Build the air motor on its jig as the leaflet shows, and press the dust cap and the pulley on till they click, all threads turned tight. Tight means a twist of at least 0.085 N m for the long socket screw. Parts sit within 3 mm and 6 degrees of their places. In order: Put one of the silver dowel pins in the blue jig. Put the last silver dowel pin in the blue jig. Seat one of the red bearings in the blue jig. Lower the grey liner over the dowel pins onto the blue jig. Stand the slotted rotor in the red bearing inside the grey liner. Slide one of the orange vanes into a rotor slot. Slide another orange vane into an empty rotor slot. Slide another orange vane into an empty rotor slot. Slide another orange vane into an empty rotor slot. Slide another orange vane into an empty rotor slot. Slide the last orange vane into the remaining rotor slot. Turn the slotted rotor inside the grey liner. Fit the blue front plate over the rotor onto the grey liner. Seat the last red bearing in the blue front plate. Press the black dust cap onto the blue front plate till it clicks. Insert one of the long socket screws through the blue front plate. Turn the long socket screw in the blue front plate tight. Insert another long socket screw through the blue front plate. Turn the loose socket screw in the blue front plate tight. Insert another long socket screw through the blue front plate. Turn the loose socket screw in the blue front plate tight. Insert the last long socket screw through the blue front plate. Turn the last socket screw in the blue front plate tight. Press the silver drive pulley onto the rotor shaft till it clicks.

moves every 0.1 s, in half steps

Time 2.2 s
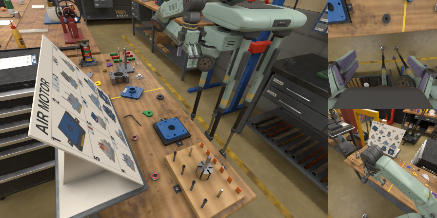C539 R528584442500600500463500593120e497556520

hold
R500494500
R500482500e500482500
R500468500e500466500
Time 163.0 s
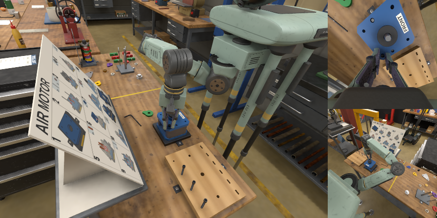C539 R511611364500600500600500497014e486571448

R500500500500378500500e499502497
R500500500500380500500e502496501
R502498501500378500500e500500500
R503498499500378500500e500498500
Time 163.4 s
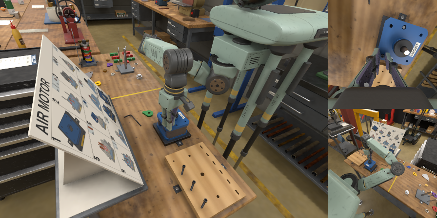C539 R511611364500600500567500574014e486571448

R504500497500378500500e499500497
R504500500500378500500e499502497
R507500504500380500500e501500503
R506500505500386500500e502498505
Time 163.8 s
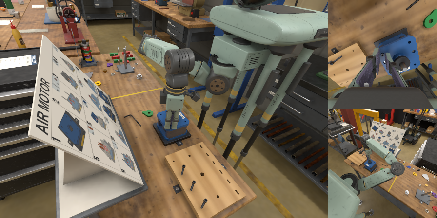C539 R512611364500600500486500599014e486571448

R503500504500426500500e502496505
R500500500500472500500
hold
hold
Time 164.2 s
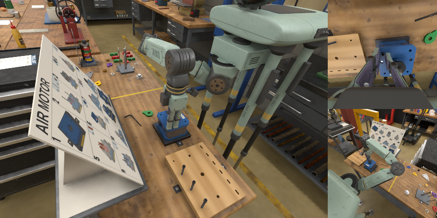C539 R512611364500600500464500593014e486571448

R500500500500508500493
R500500500500520500500
R499500497500558500500
R501500494500596500500
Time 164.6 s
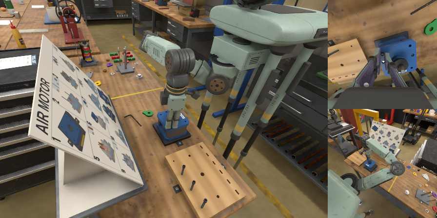C539 R512611364500600500492500600009e487568449

R499500493500618500500e519460508
R499500493500618500496e509480500
R497500494500620500500e503494499
R497500494497618501500e497504496
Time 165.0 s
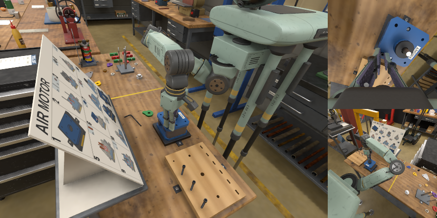C539 R512611363500600501570499571009e490562450

R496500495499618502500e496506498
R494500495499620502500e500498500
R493500496500618500500e498504499
R495500497497620501500e503498504
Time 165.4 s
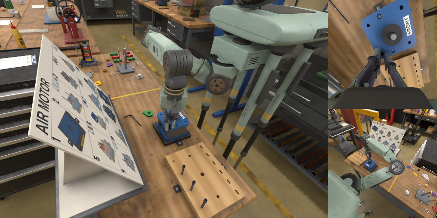C539 R511611363501600501600499493008e489563449

R494500499499620502500e503494506
R494500499499618502500e500500504
R495500502500622500500e498506504
R495500502499618502500e500502504
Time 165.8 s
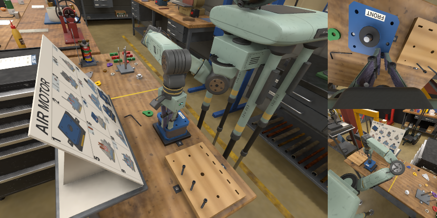C539 R510611363500600500559500419008e490563450

R496500503499618502500e500502504
R496500503499618502500e503496508
R498500504500622500500e505494507
R500500504500620500500e502500505
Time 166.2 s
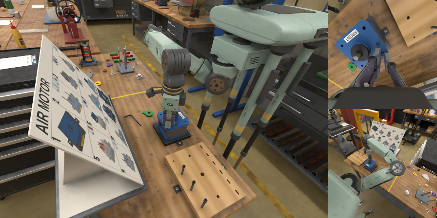C539 R510611364500600500477500403008e490562452

R500500504500618500500e507490508
R501500503500610500500e513478509
R501500503499572502500e508486506
R500500500499530502500
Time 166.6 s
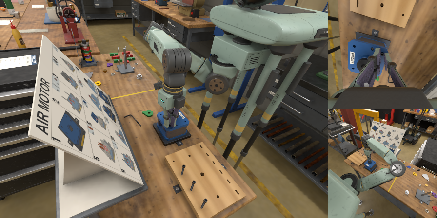C539 R510612365500600500424500434008e492560453

R498500499500506500500
hold
R498500499500500500510
R498498499500500500505
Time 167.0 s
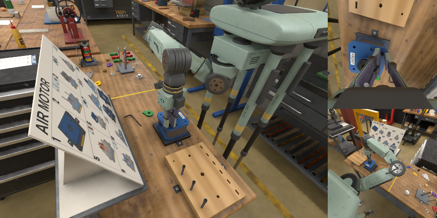C539 R510611365500600500424500435012e492560453

R498498499500492500500
R501500498500450500500
R502502496500406500500
R504502493500382500500e468562474
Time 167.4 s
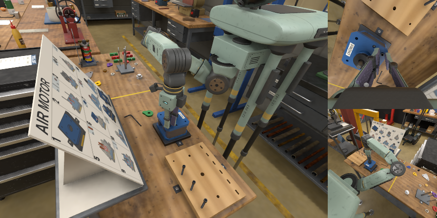C539 R510611365500600500449500414014e489564452

R504500493500378500500e475552475
R504500497500378500500e487528486
R504500500499380502500e501498498
R504500502500378500500e499504497
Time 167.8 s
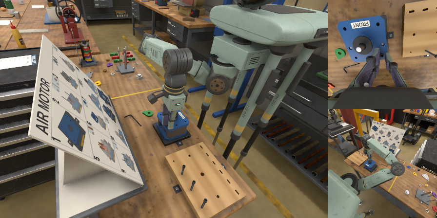C539 R511611364500600499543500410014e486571449

R502500501500380500500e499504497
R498500499500378500500e500498500
R500500500500380500500e502494501
R500500500500378500500e500500500
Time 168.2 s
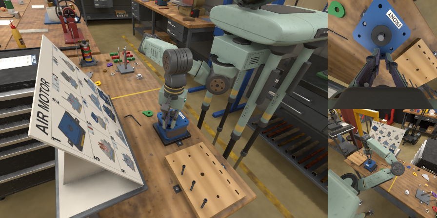C539 R511611364500600500597500475014e486571449

R500500500500378500500e500502500
R500500500500378500500e498504495
R500500500500376500500e500500500
R501500498500378500500e502492501
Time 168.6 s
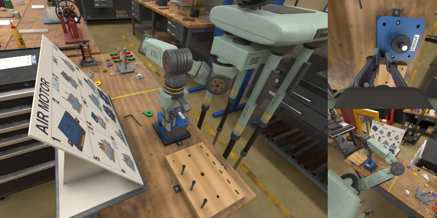C539 R511611364500600500581500559014e486572448

R503500499500380500500e498502495
R504500500500380500500e499502497
R504500500500378500500e502496501
R505500503500378500500e501498503
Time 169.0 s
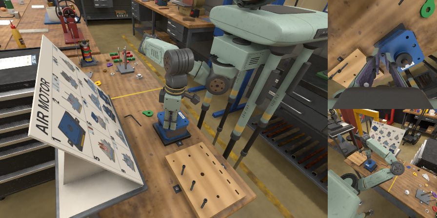C539 R512611364500600500507500600014e486571448

R506500505500386500500e502496505
R503500504500428500500e503494506
R499500502500474500500
R500500500
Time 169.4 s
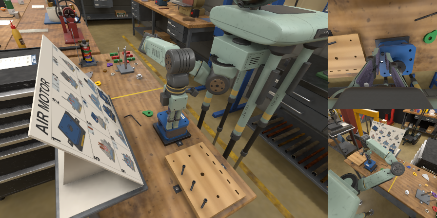C539 R512611365500600500465500593014e486570449

hold
R500500500500502500493
R500500500500506500500
R501500498500520500500
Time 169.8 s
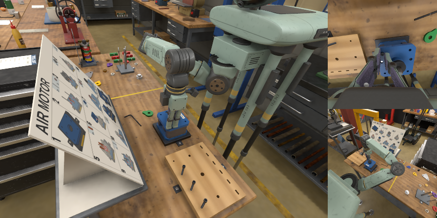C539 R512611365500600500468500595009e487570449

R500500496500558500500
R501500494500596500500
R499500493500614500496e513468505
R499500493500620500500e504490497
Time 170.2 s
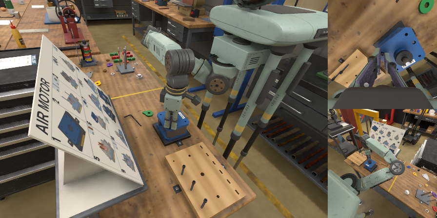C539 R512611364500600501524499597009e489563450

R497500494500620500500e500496496
R497500494499618502500e499500497
R494500495499620502500e501496498
R494500495500618500500e504494502
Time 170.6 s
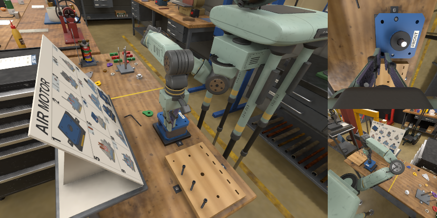C539 R511611363500600501593499536009e489563449

R493500496497620501500e501500503
R494500499499620502500e497508501
R494500499499618502500e499502502
R493500501500620500500e501500503
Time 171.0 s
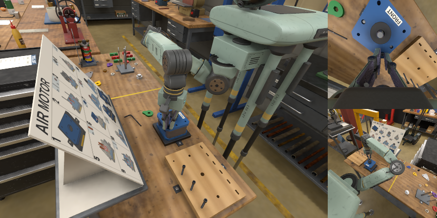C539 R510611363500600500588500452009e490563450

R495500502499622502500e502498505
R495500502499620502500e503494506
R496500503500620500500e502500505
R495500504500620500500e500504504
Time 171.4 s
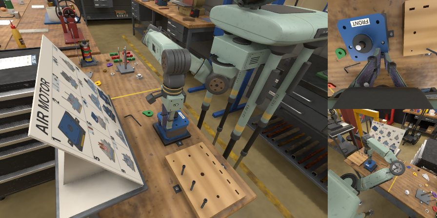C539 R510611364500600500521500402009e490562451

R498500504500620500500e502502505
R500500504499620502500e500502504
R500500504499620502500
R501500503500612500500e508486506
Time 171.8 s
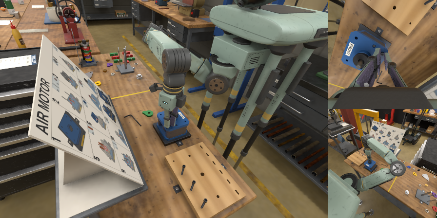C539 R510612365500600500440500420009e491561453

R501500503500574500500e499504502
hold
hold
hold
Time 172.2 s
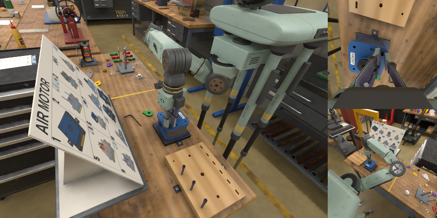C539 R510612365500600500424500435009e491562453

R498498499500500500510
R498498499500492500505
R500498496500450500500
R503500495500406500500
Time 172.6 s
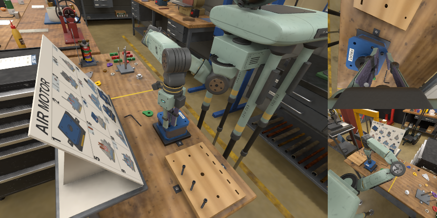C539 R510611365500600500441500419019e490563452

R503502495500384500500e468564474
R504502497500380500500e482538484
R504502497500380500500e496508495
R504500500499378502500e500500496
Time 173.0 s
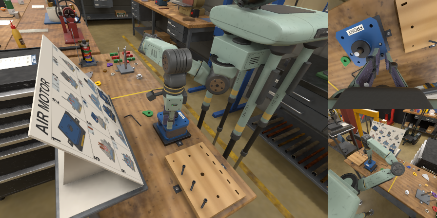C539 R511611364500600500523500403014e486571449

R503500499500380500500e499500497
R501500498500380500500e499500497
R500500500500380500500e501500498
R500500500500380500500e502496501
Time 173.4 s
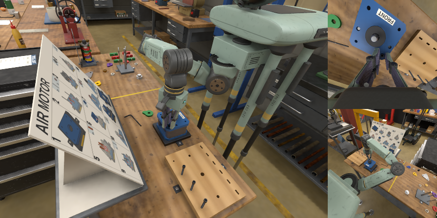C539 R511611364500600500589500455014e486571448

R500500500500380500500e498504499
R500500500500380500500e498504499
R500500500500378500500e502496501
R500498500500378500500e502494501
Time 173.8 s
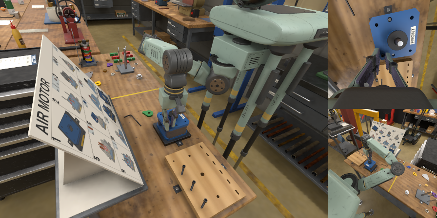C539 R511611364500600500592500540014e486571448

R502500501500378500500e500500500
R503500499500380500500e499502497
R503500499500378500500e497504496
R504500500500378500500e500498500
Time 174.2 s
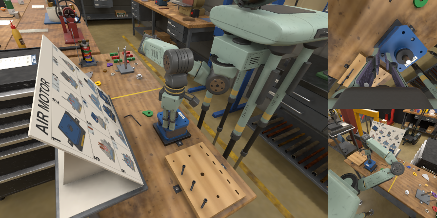C539 R511611364500600500529500596014e486571448

R505500503500380500500e504490505
R506500505500388500500e501502503
R503500504500428500500e496510498
hold
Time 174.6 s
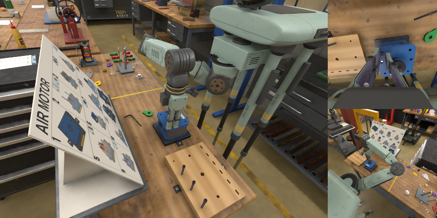C539 R512611365500600500465500594014e486572448

hold
R500500500500500500500
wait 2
R500500500500508500493
R501500498500520500500
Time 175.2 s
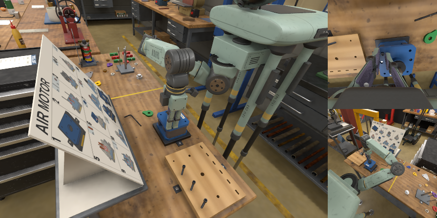C539 R512611365500600500466500594014e486572448

R502500496500558500500
R501498494500594500500
R501498494500614500500e520454508
R499498493500618500496e513472505
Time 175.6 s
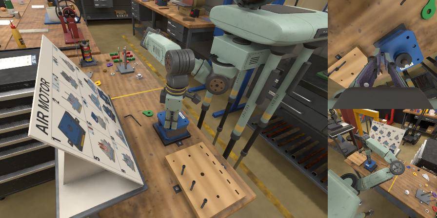C539 R512611364500600501524499597009e489564450

R497498494500618500500e501496498
R497498494497620501500e501498498
R497498494499618502500e502494501
R496498495499620502500e501498498
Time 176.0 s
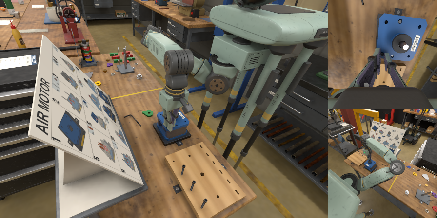C539 R512611363500600500583499555008e490562450

R494498495499618502500e498502499
R493498496497620501500e501500503
R494498499497618501500e498506504
R494498499499618502500e502498505
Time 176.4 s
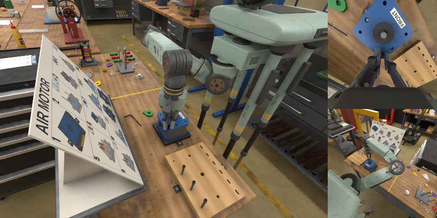C539 R510612363500600500593500462008e490563450

R493498501500618500500e504494505
R495498502500620500500e500502504
R496498503499620502500e498506504
R497500505499620502500e502500505
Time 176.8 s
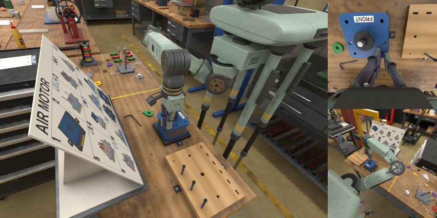C539 R509612364500600500533500405008e490563451

R502500505500618500500e500502504
R503500504500612500500e507488508
R502500501500572500500
hold
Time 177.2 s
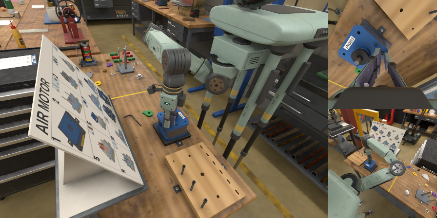C539 R509611365499600500465500406009e491561452

R501500498
hold
R501500498498500499500
hold
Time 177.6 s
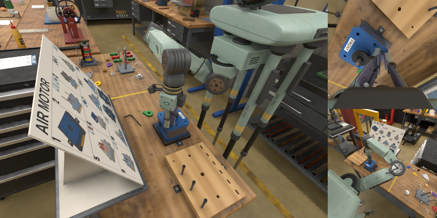C539 R509611365500600500460500408008e491561453

hold
R501500498500516500500e489520494
R501500498500534500500e488522496
R502500501498542499500
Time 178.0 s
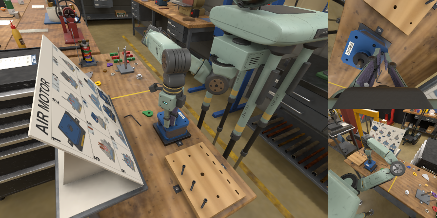C539 R510611365500600501446500416009e490563452

R503500499498542499500
R501500498500542500500
R500500500500538500500
R500500500499524502500
